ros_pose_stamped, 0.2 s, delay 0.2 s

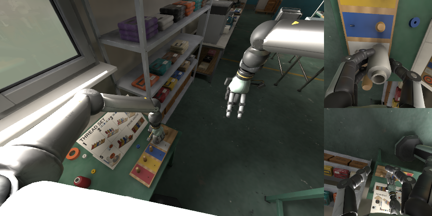R 607 -249 1221, 3 0 -100, -100 0 -3, 34, tips 0 -27 145, 23 103 129, 0 25 147, -23 102 130. L 521 117 889, 0 1 -100, 35 94 1, 43, tips 0 32 145, 23 -15 147, 0 -29 146, -23 -19 147. Base. Camera 134 12 1648, 65 11 -75, 16 -99 0
right_pose: {position: {x: 0.6065, y: -0.2490, z: 1.2213}, orientation: {x: -0.707, y: 0.707, z: -0.011, w: 0.009}}
right_gripper: {position: 0.0336}
right_thumb: {thumb_x: 0.0000, thumb_y: -0.0267, thumb_z: 0.1449}
right_index: {index_x: 0.0230, index_y: 0.1030, index_z: 0.1286}
right_middle: {middle_x: 0.0000, middle_y: 0.0246, middle_z: 0.1466}
right_ring: {ring_x: -0.0230, ring_y: 0.1015, ring_z: 0.1302}
left_pose: {position: {x: 0.5210, y: 0.1166, z: 0.8895}, orientation: {x: -0.179, y: -0.984, z: -0.003, w: 0.002}}
left_gripper: {position: 0.0433}
left_thumb: {thumb_x: 0.0000, thumb_y: 0.0322, thumb_z: 0.1448}
left_index: {index_x: 0.0230, index_y: -0.0154, index_z: 0.1467}
left_middle: {middle_x: 0.0000, middle_y: -0.0288, middle_z: 0.1464}
left_ring: {ring_x: -0.0230, ring_y: -0.0189, ring_z: 0.1469}
base: {forward: 0.0000, left: 0.0000, turn_left: 0.000}

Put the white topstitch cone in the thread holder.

right_pose: {position: {x: 0.6068, y: -0.2489, z: 1.2211}, orientation: {x: -0.707, y: 0.707, z: -0.011, w: 0.009}}
right_gripper: {position: 0.0338}
right_thumb: {thumb_x: 0.0000, thumb_y: -0.0271, thumb_z: 0.1446}
right_index: {index_x: 0.0230, index_y: 0.1032, index_z: 0.1282}
right_middle: {middle_x: 0.0000, middle_y: 0.0250, middle_z: 0.1465}
right_ring: {ring_x: -0.0230, ring_y: 0.1029, ring_z: 0.1292}
left_pose: {position: {x: 0.5214, y: 0.1166, z: 0.8890}, orientation: {x: -0.179, y: -0.984, z: -0.003, w: 0.002}}
left_gripper: {position: 0.0612}
left_thumb: {thumb_x: 0.0000, thumb_y: 0.0433, thumb_z: 0.1449}
left_index: {index_x: 0.0230, index_y: -0.0329, index_z: 0.1461}
left_middle: {middle_x: 0.0000, middle_y: -0.0391, middle_z: 0.1464}
left_ring: {ring_x: -0.0230, ring_y: -0.0357, ring_z: 0.1464}
base: {forward: -0.0001, left: 0.0000, turn_left: 0.000}
